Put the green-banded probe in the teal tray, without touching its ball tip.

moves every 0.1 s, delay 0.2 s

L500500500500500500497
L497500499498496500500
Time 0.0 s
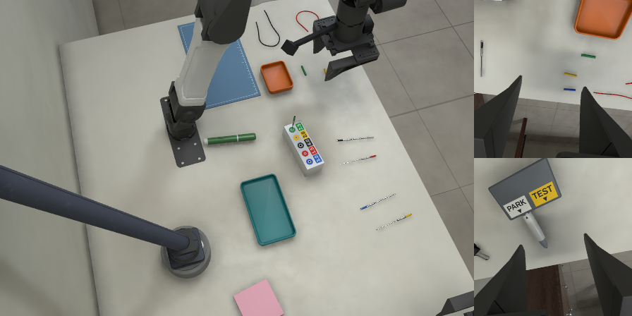C565 R591704259500600500473500596075 L550703402500600500472500596074

L493500496495491501496
L489501493490484501500
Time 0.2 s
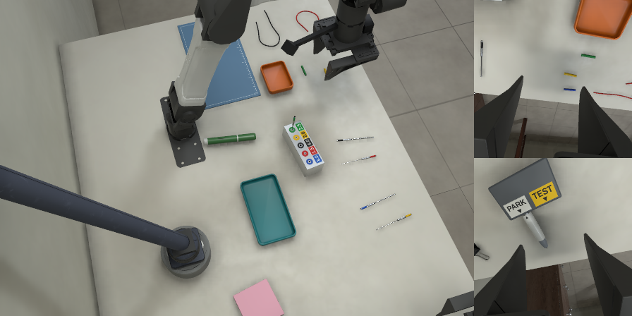C565 R591704259500600500473500596075 L549703402500600498469502595068

L485501491487478502495
L483502490485475503500
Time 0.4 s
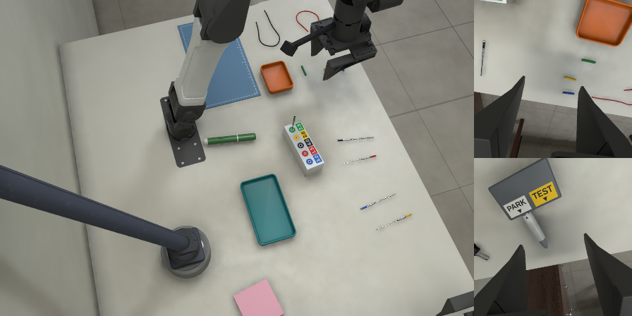C565 R591704259500600500473500596075 L548704401499600494462506592068

L483502489485474503496
L483503488484474503500
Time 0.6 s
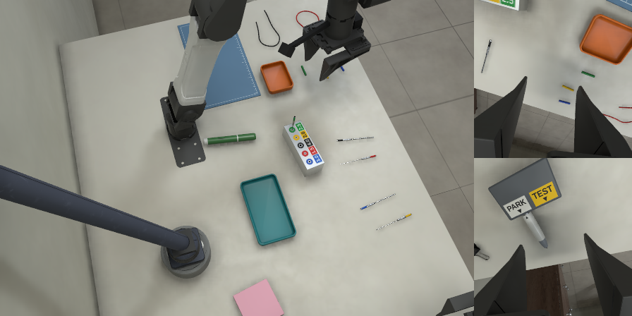C565 R591704259500600500473500596075 L545704399499599484448513584063

L484503488484474504495
L486504488484474504500
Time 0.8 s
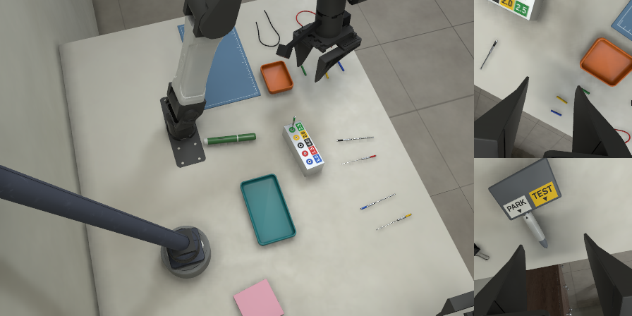C565 R591704259500600500473500596075 L542705397501597474434520572059

L487504489484474505496
L488504488484474505500
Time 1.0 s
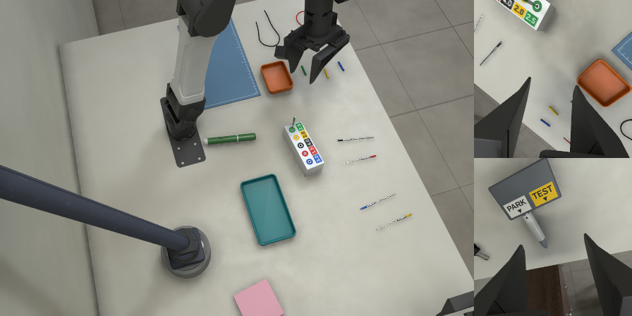C565 R591704259500600500473500596075 L539705395503593465422525558054

L489504488484474505496
L490504489484474505500
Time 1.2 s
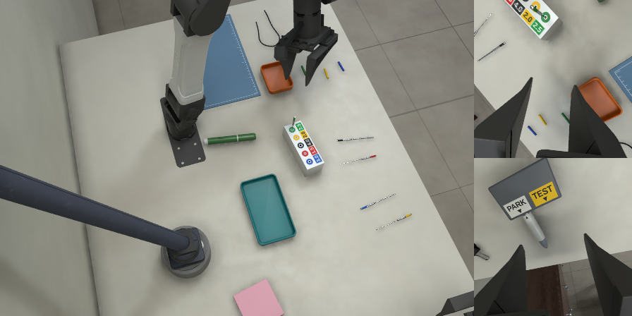C565 R591704259500600500473500596075 L536706393507590456413527541050

L491504489483475505495
L492503490483475505500
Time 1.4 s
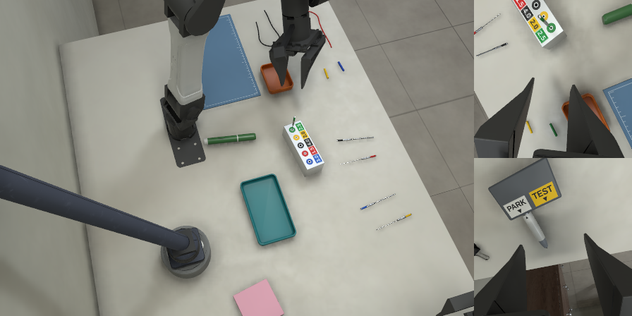C565 R591704259500600500473500596075 L535707391512585449406527522046

L493503491482475506496
L494503491482476506500
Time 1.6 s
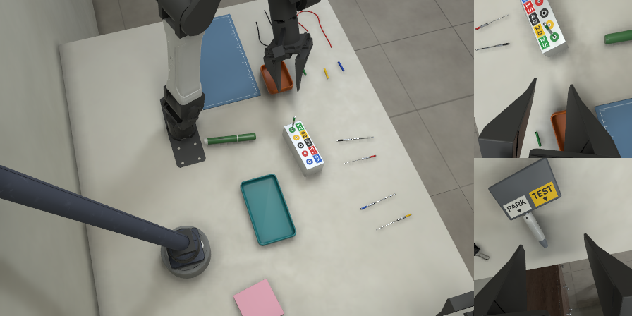C565 R591704259500600500473500596075 L533708389519579442403526504041

L494502492482476506496
L494501493482476505500
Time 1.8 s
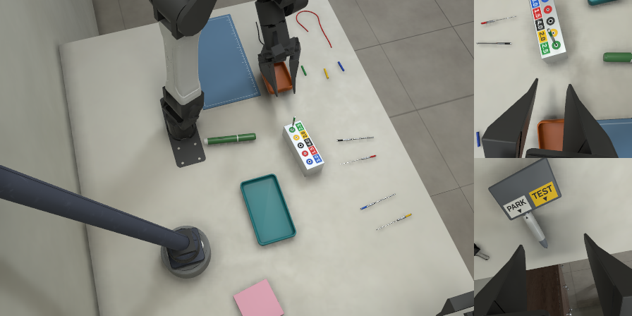C565 R591704259500600500473500596075 L532709387525573437403521485037

L494501494481476505497
L494500495482479505500
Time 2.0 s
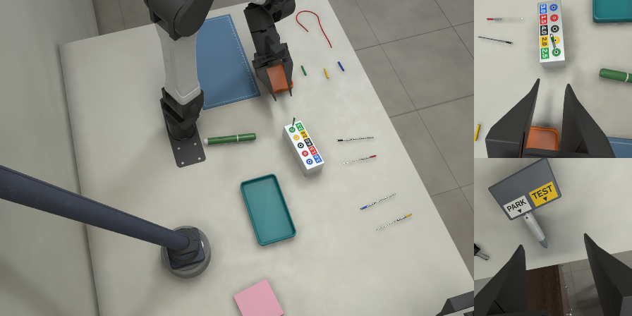C565 R591704259500600500473500596075 L531709386533567433406515468033

L495499496485483504500
L496498497489488503500
